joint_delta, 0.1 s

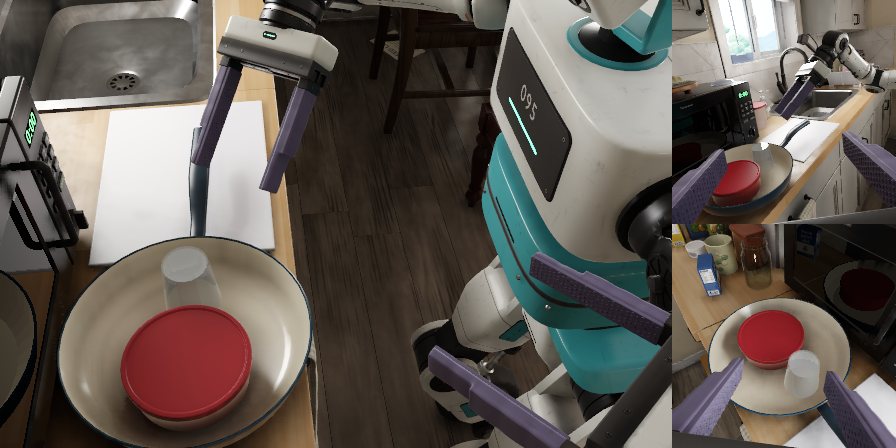R joints 75 36 -49 119 -103 78 29, 477 -11 1098, 42 62 -66, 76 -64 -12, 90. L joints -6 35 76 141 -49 92 -13, 261 265 1165, 59 -79 -15, -80 -60 0, 128. Torso joints 332. Camera 442 573 1641, -9 -66 -74, -99 13 1

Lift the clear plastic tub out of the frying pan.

R547429439450434558580500 L500500499499500500499500
